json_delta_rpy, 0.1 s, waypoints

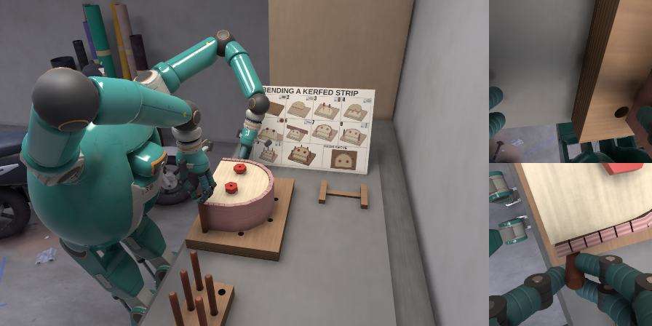R 339 -98 177, 0 1 -100, 97 -24 0, 5, tips 0 -11 145, 12 12 146, -12 11 146. L 356 227 64, -28 -28 -92, 10 -96 26, 110, tips 0 64 146, 12 -63 146, -12 -63 146. Base. Camera 675 -774 739, -24 81 -53, 97 25 -6

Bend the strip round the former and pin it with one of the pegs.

{"right": {"position": {"x": 0.2, "y": 0.6, "z": -13.3}, "rotation": {"roll": -0.7, "pitch": 0.0, "yaw": 0.0}, "grip": 0.00, "thumb": {"thumb_x": 0.0, "thumb_y": 10.6, "thumb_z": -4.6}, "index": {"index_x": 0.0, "index_y": -8.5, "index_z": -3.4}, "middle": {"middle_x": 0.0, "middle_y": -5.6, "middle_z": -2.4}}, "left": {"position": {"x": 0.2, "y": -4.6, "z": 0.1}, "rotation": {"roll": -0.1, "pitch": -0.5, "yaw": -1.1}, "grip": 0.97, "thumb": {"thumb_x": 0.0, "thumb_y": 12.5, "thumb_z": -4.4}, "index": {"index_x": 0.0, "index_y": 0.2, "index_z": 0.6}, "middle": {"middle_x": 0.0, "middle_y": 0.1, "middle_z": 0.6}}, "base": {"forward": -0.4, "left": -0.3, "turn_left": 0.0}}
